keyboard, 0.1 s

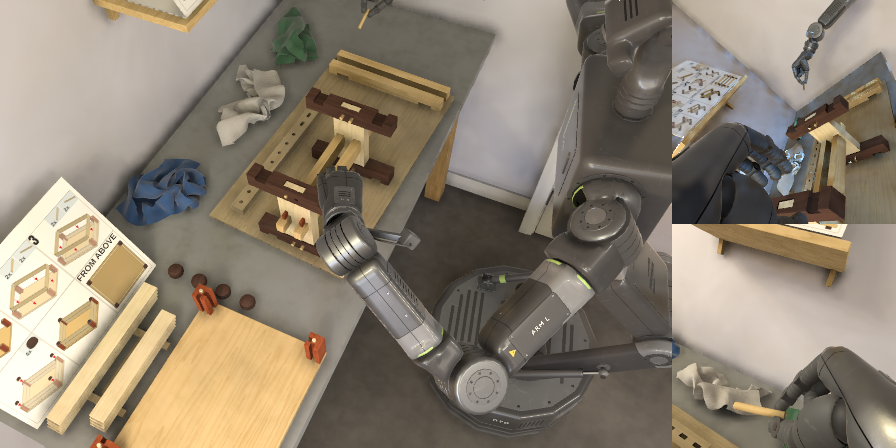R 53 979 1312, -52 81 -27, -84 -45 29, 0, tips 15 38 124, 16 57 125, 7 45 63, -10 43 56, -22 42 51. L -13 891 643, -13 90 42, -6 42 -91, 41, tips 15 -19 125, 21 -74 126, 5 -75 126, -13 -75 121, -27 -77 110. Base. Camera 1223, -3 83 55, 100 3 0

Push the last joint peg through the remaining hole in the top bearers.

R> d2 r4 s24 k2 e1 L> x1
